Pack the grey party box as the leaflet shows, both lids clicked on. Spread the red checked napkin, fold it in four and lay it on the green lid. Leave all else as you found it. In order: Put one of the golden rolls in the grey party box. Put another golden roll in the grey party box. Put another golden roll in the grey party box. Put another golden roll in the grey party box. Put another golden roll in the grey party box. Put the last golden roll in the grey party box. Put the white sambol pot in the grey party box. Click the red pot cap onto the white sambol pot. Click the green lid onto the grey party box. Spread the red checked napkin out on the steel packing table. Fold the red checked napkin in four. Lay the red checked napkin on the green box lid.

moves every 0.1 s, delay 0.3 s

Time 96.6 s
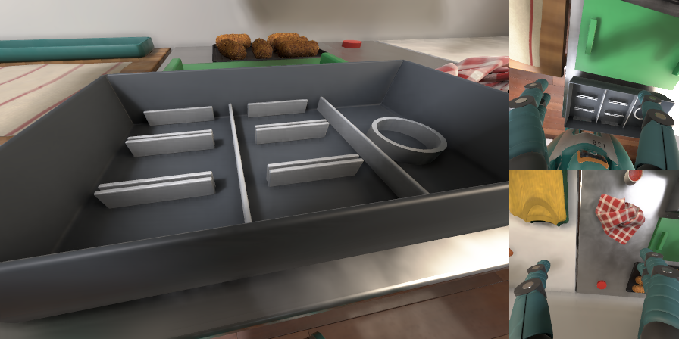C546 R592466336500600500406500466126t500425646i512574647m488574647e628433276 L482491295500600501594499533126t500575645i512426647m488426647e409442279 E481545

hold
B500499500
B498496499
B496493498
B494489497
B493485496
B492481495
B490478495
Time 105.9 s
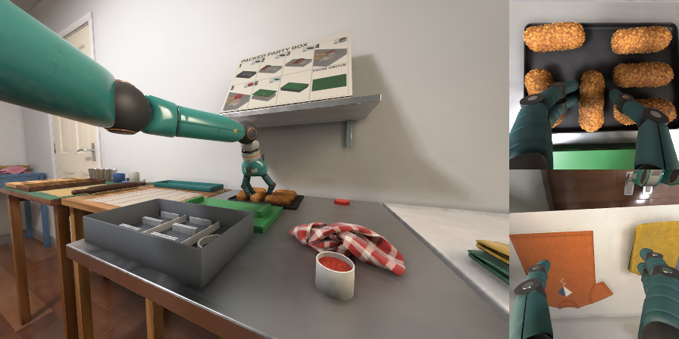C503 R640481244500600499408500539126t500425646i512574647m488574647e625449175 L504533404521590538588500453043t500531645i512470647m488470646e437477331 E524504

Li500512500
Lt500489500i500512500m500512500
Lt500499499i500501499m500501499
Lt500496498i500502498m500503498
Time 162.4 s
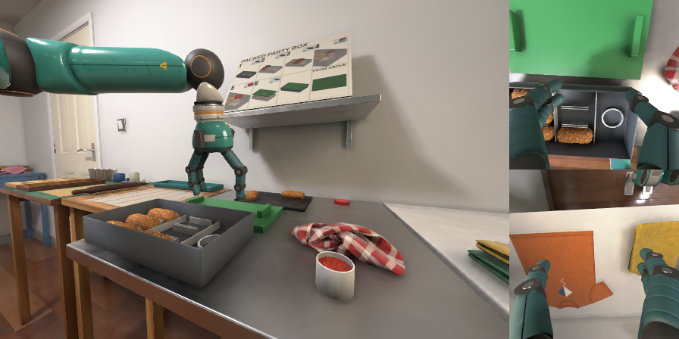C503 R640481244500600499408500539126t500425646i512574647m488574647e625449175 L481518345507597522591503458092t500555645i512446647m488446647e403465319 E524504

L538501540510500496500
L537500540511500496500
L537502540510500495500
L537503541509500496500
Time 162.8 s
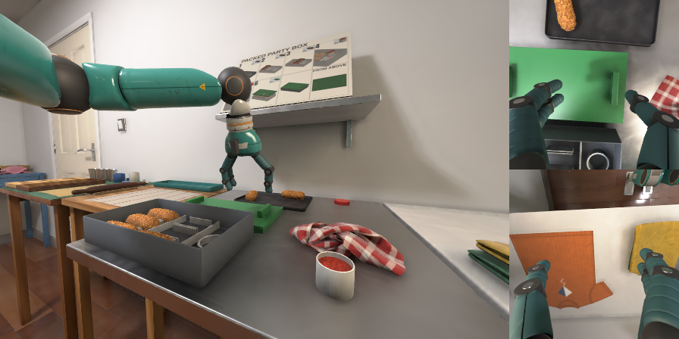C503 R640481244500600499408500539126t500425646i512574647m488574647e625449175 L497518363513593536591503459092t500555645i512446647m488446647e417469326 E524504

L537506541508500497500
L536509541506500497500
L533512540
L530512537
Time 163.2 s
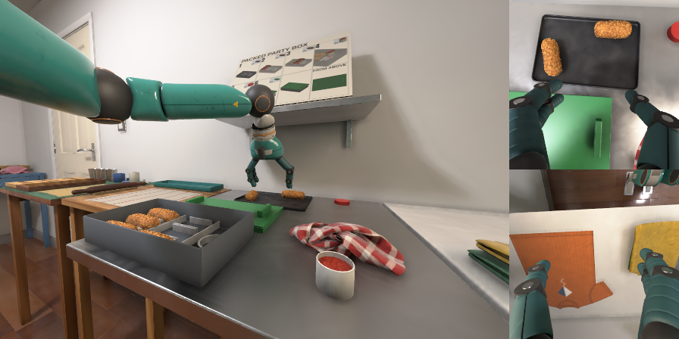C503 R640481244500600499408500539126t500425646i512574647m488574647e625449175 L514518381518586548591504459092t500555645i512446647m488446647e432473330 E524504

L523510529
L516507520
L508504511
hold
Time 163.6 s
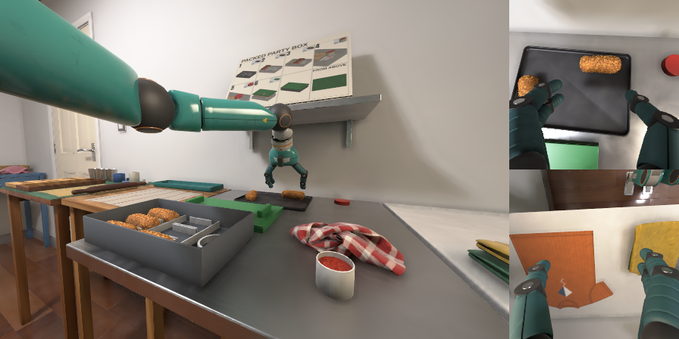C503 R640481244500600499408500539126t500425646i512574647m488574647e625449175 L528523397520583551591503460092t500555645i512446647m488446647e451477331 E524504

hold
hold
L502503506t500503500i500497500m500497500
L505506511
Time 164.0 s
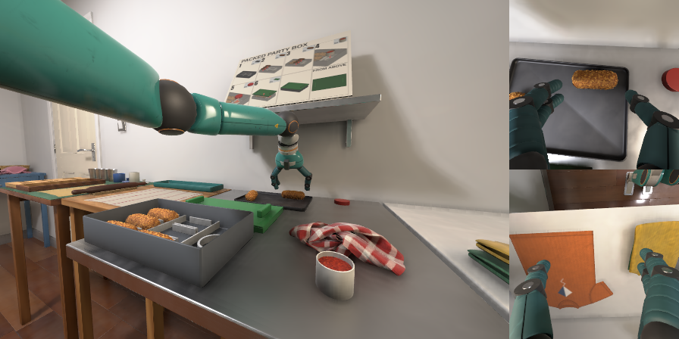C503 R640481244500600499408500539126t500425646i512574647m488574647e625449175 L533525403520583552591503460092t500555645i512446647m488446647e460478330 E524504

L507511514t500502500
L506516514
L504517510
L502514505
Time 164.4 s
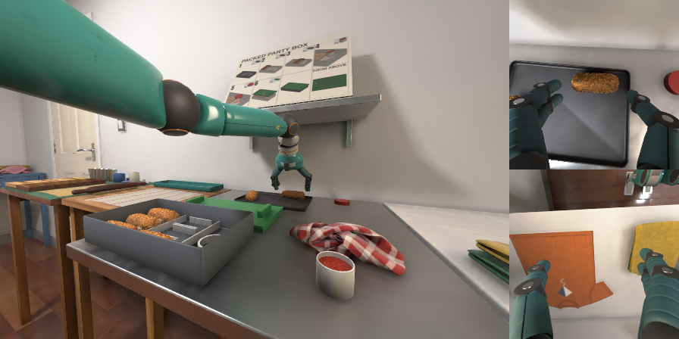C503 R640481244500600499408500539126t500425646i512574647m488574647e625449175 L533526405520583552591503460095t500557645i512444647m488445647e463478329 E524504

L501508502
L500503501
hold
hold
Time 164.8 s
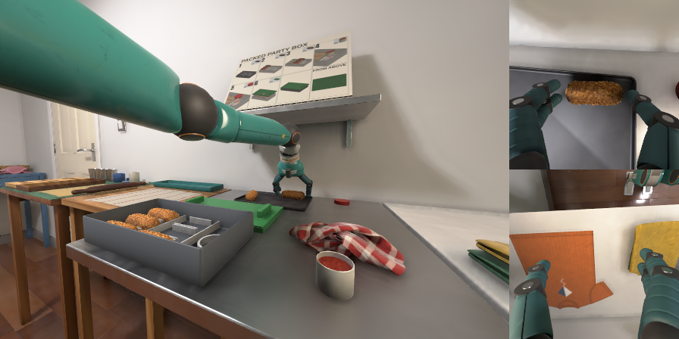C503 R640481244500600499408500539126t500425646i512574647m488574647e625449175 L535532410520583552591503460096t500557645i512444647m488444647e471481326 E524504

Lt500490500i500508500m500508500
L500500500500501500500t500486500i500511500m500511500
Lt500488500i500511500m500511500
Lt500503500i500511500m500511500
Lt500506500i500499500m500501500
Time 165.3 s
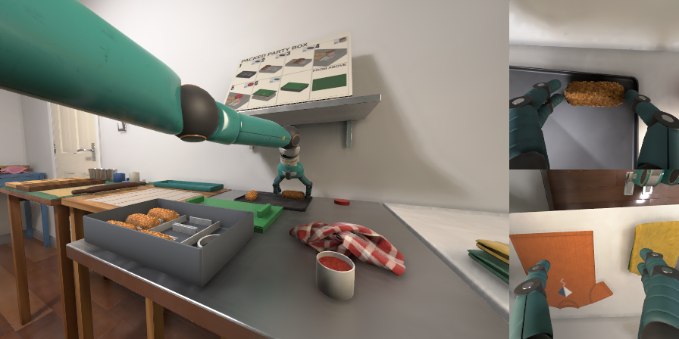C503 R640481244500600499408500539126t500425646i512574647m488574647e625449175 L535533410520583552591504459089t500553646i512447647m488447647e471481326 E524504

Lt500501500i500500499m500501500
Lt500495500i500501500
Lt500492500i500505500m500505500
Li500506500m500506500
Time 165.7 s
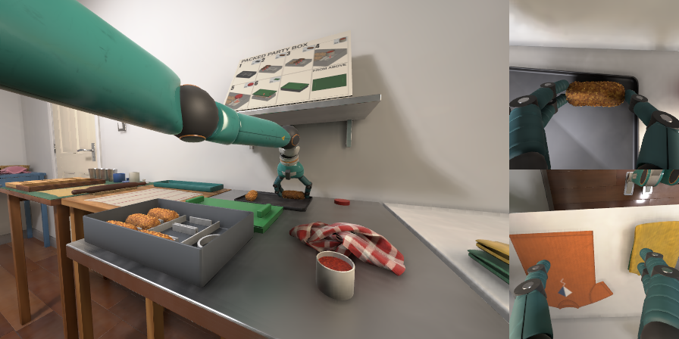C503 R640481244500600499408500539126t500425646i512574647m488574647e625449175 L535533410520583552591504459082t500553646i512455647m488454647e471481326 E524504

Lm500508500
Lt500494500i500505500
hold
hold
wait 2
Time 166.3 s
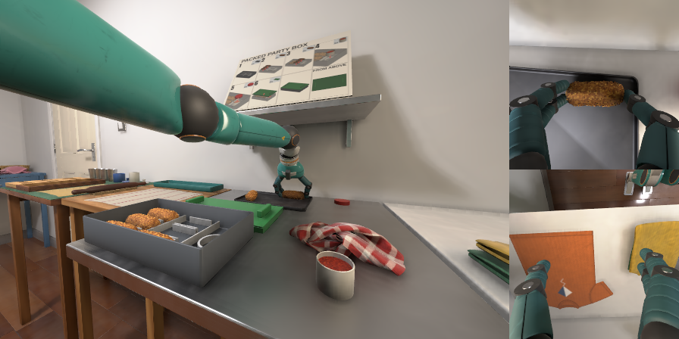C503 R640481244500600499408500539126t500425646i512574647m488574647e625449175 L535533410520583552591504459076t500550646i512457647m488455647e471481326 E524504

Lt500493500i500504500
L499496498
L497488494
L491480488m500506500
L482476480
L473477473
L466481467
